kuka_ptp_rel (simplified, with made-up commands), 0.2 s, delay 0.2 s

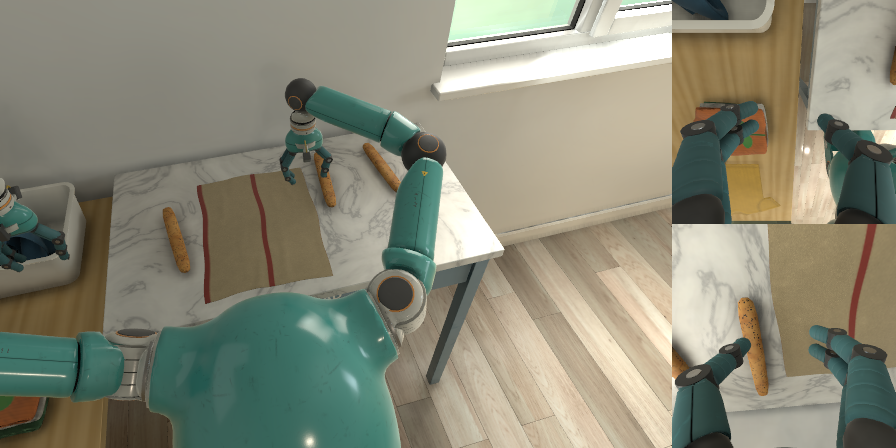R joints 132 60 -77 85 107 -99 -33, 560 -142 961, 0 1 -100, 2 100 1, 65, tips 0 -47 146, 12 36 147, -12 36 147. L joints 72 132 -25 108 -52 98 -72, 360 437 1027, 0 0 -100, 0 -100 0, 66, tips 0 47 146, 12 -37 147, -12 -37 147. Torso joints 330. Base. Camera -313 -28 1748, 65 -14 -75, -22 -98 0

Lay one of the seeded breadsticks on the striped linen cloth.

R: PTP_REL {A1 -0.59, A2 -0.54, A3 -1.92, A4 -5.78, A5 -0.67, A6 1.08, A7 -5.79}
R: GRIP(52.6)
R: SET_thumb({thumb_x 0.0, thumb_y 1.8, thumb_z -1.5})
R: SET_index({index_x 0.0, index_y -5.0, index_z -1.5})
R: SET_middle({middle_x 0.0, middle_y -5.0, middle_z -1.5})
L: PTP_REL {A1 0.01, A2 -0.01, A3 -0.11, A4 0.09, A5 -0.03, A6 -0.10, A7 0.01}
L: GRIP(53.6)
L: SET_thumb({thumb_x 0.0, thumb_y -1.8, thumb_z -1.5})
L: SET_index({index_x 0.0, index_y 4.3, index_z -1.0})
L: SET_middle({middle_x 0.0, middle_y 4.3, middle_z -1.0})
